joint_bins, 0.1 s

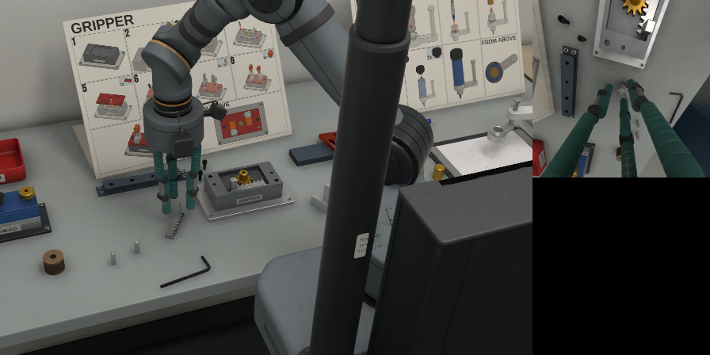R joints 17 -61 35 106 -12 46 -115, 473 208 40, 0 -1 -100, -54 -84 1, 34. Torso joints 704. Base. Camera -575 488 951, 72 -31 -62, -36 -93 5

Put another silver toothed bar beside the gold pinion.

129 127 130 129 129 124 129 1 128 128 128 128
